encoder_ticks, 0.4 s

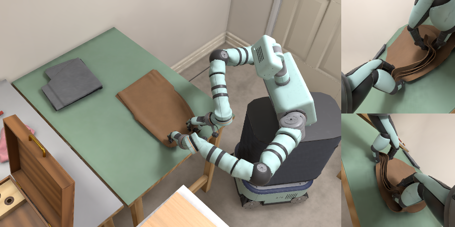R joints 138 15 -97 83 -145 117 -96, 571 101 14, 16 -9 -98, 88 -44 19, 2, tips 15 38 101, 18 51 104, 4 53 104. L joints 99 74 -68 93 121 -51 -6, 666 166 13, 11 -15 -98, -56 81 -19, 3, tips 15 -37 100, 18 -52 104, 4 -53 103. Torso joints 59. Base. Camera 809 1086 1392, -8 -62 -78, -99 12 1
3615,2216,946,2996,396,3377,953,2,15,38,101,18,51,104,4,53,104,3169,2886,1276,3107,3430,1471,1979,3,15,-37,100,18,-52,104,4,-53,103,59,0,0,2048

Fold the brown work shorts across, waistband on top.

3624,2205,922,2997,378,3382,964,0,16,55,92,17,34,97,3,45,101,3136,2888,1297,3111,3429,1520,1939,0,16,-54,92,17,-36,98,3,-45,101,58,0,0,2048
